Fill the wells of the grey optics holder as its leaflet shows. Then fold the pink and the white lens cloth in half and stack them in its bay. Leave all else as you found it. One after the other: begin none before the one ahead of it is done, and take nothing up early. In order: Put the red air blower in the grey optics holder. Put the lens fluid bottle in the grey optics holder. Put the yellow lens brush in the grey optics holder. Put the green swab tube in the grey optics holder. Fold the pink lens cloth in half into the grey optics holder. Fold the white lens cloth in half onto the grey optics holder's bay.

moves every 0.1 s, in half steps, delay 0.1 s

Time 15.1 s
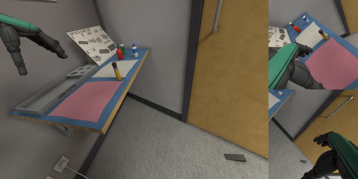C534 R516496299500600500545500589096t515488623i521606624m504606625r487607622l472604602e566485229 L424515322501600499455500411096t515512623i521394624m504394625r487393622l472396602e375533268 E529513

hold
R500494498 L500494498
R498484496e498488498 L498484496e500488498
R496472494502500500500e496476496 L498472496502500500500e496474494
R496458492e496460490 L496460494e492458486
R498452494e494454490 L498454494e494450486
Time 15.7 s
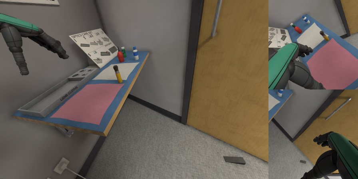C533 R517497301500600501546499589096t515488623i521606624m504606625r487607622l472604602e567488231 L426516325501600500454500411096t515512623i521394624m504394625r487393622l472396602e377537272 E529513

R500444496500500498500e490448488 L500444496502500498500e494442488
R500446498e490448488 L500444498e494440490
R500450500e492448486 L500448500e494440488
R500452500e492448486 L500450500e494440486
R500454500e494450486 L500454498e492442486
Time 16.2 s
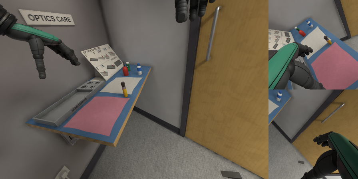C529 R522501308501600501547499588096t515488623i521606624m504606625r487607622l472604602e568491235 L431520334501600501453501412096t515512623i521394624m504394625r487393622l472396602e380538278 E529513

R500454500e494452488 L500454498e492444484
R500454500502500500500e494452488 L500454500e492442484
R500454500e494452488 L500454502e492442486
R500460500e494452488 L500458500e492446486
R502460502e492454488 L500458500e494446486
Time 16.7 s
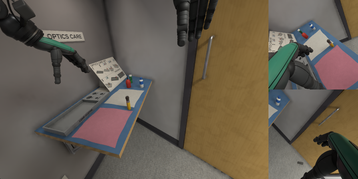C525 R527506316501600502548498588096t515488623i521606624m504606625r487607622l472604602e570496239 L436526342501600501452501412096t515512623i521394624m504394625r487393622l472396602e382540283 E529513

R502458502e490454490 L502458500500500500500e494446488
R500458500e492456490 L502460500e494446488
R500458500500500500500e490456490 L500458500e494444488
R502458500e492456492 L500458500e494444488
R502456502e490454492 L500456502500500500500e494442488
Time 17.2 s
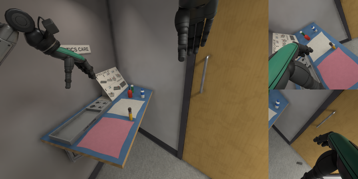C521 R531510323501600501548498588096t515488623i521606624m504606625r487607622l472604602e571499243 L441530350501600500452501412096t515512623i521394624m504394625r487393622l472396602e385541288 E529513

R502456502e490454492 L502456502e494440488
R502458502498500502500e490454492 L502454502500500500500e494440488
R502460502e492456492 L500458500e494442488
R502466502e494458492 L500466502e494448488
R500476502e498468494 L502476502500500500500e494458490
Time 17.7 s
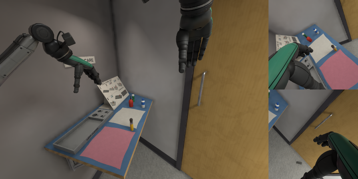C519 R535515329500600500548500588096t515488623i521606624m504606625r487607622l472604602e572502247 L445534356501600500451500413096t515512623i521394624m504394625r487393622l472396602e387541291 E529513

R502488502e500484498 L502486502e494474494
R502496504 L502496502
hold
hold
L498496498500500500500
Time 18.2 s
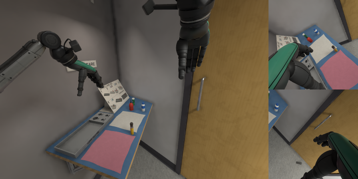C518 R536517331500600500549500587096t515488623i521606624m504606625r487607622l472604602e573504247 L446536358501600500451500413096t515512623i521394624m504394625r487393622l472396602e387541291 E529513

hold
B500500501
R500498498 B502498505
B505496511
B509493518
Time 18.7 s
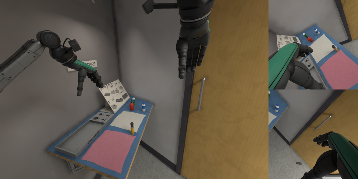C518 R536517331500600501548499587096t515488623i521606624m504606625r487607622l472604602e574504248 L446536358501600500451500413096t515512623i521394624m504394625r487393622l472396602e388541292 E529513

L504498502 B512490525
B515487533
B517486539
B520484545
B523481551
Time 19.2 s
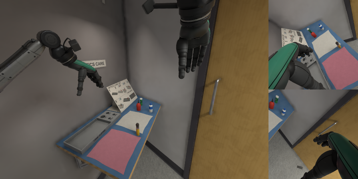C518 R536517331500600501549500587096t515488623i521606624m504606625r487607622l472604602e573504248 L446536358501600500451500413096t515512623i521394624m504394625r487393622l472396602e387541292 E529513

B527479558
B529477563
B531476568
B533474572
B536473576
